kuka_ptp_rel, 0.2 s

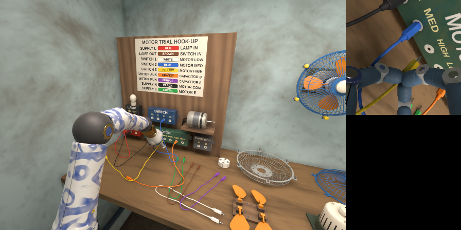R joints -10 19 -2 97 -13 24 78, 673 63 77, 66 -1 -75, 37 -86 34, 1, tips 0 -9 133, 5 3 130, -9 7 133. Torso joints 326. Base. Camera -66 -306 547, 88 35 -33, 37 -93 2

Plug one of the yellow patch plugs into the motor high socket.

PTP_REL {A1 0.17, A2 0.32, A3 0.08, A4 -0.45, A5 0.18, A6 0.11, A7 -0.26}
GRIP(0.0)
SET_thumb({thumb_x 0.0, thumb_y -1.0, thumb_z 0.0})
SET_index({index_x 1.1, index_y 0.9, index_z 1.0})
SET_middle({middle_x -0.9, middle_y 0.9, middle_z 1.1})
